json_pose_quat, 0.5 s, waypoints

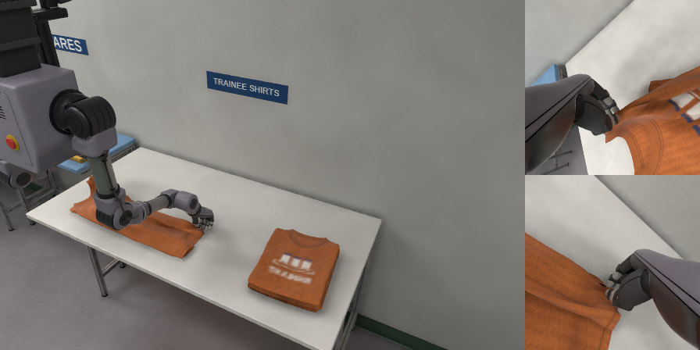R 434 -244 816, -8 0 -100, 100 0 -8, 0, tips 16 44 122, 21 58 125, 5 59 125, -11 55 122, -30 56 110. L 413 337 915, -24 0 -97, -97 0 24, 0, tips 15 -43 122, 21 -58 125, 5 -57 125, -11 -53 122, -29 -53 109. Base. Camera -583 -1060 1900, 76 38 -53, 46 -89 2
{"right": {"position": [0.434, -0.244, 0.816], "rotation": [0.029, -0.706, -0.707, 0.030], "gripper": 0.000, "thumb": [0.016, 0.044, 0.122], "index": [0.021, 0.058, 0.125], "middle": [0.005, 0.059, 0.125], "ring": [-0.011, 0.055, 0.122], "little": [-0.030, 0.056, 0.110]}, "left": {"position": [0.413, 0.337, 0.915], "rotation": [0.086, 0.702, -0.702, -0.088], "gripper": 0.000, "thumb": [0.015, -0.043, 0.122], "index": [0.021, -0.058, 0.125], "middle": [0.005, -0.057, 0.125], "ring": [-0.011, -0.053, 0.122], "little": [-0.029, -0.053, 0.109]}, "base": [0.000, 0.000, 0.000]}

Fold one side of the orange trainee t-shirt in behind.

{"right": {"position": [0.433, -0.246, 0.836], "rotation": [0.023, -0.706, -0.707, 0.025], "thumb": [0.019, 0.066, 0.111], "index": [0.020, 0.043, 0.119], "middle": [0.005, 0.051, 0.122], "ring": [-0.011, 0.054, 0.122], "little": [-0.030, 0.055, 0.110]}, "left": {"thumb": [0.019, -0.067, 0.110], "index": [0.020, -0.041, 0.118], "middle": [0.005, -0.048, 0.121], "ring": [-0.011, -0.052, 0.122], "little": [-0.030, -0.053, 0.109]}}
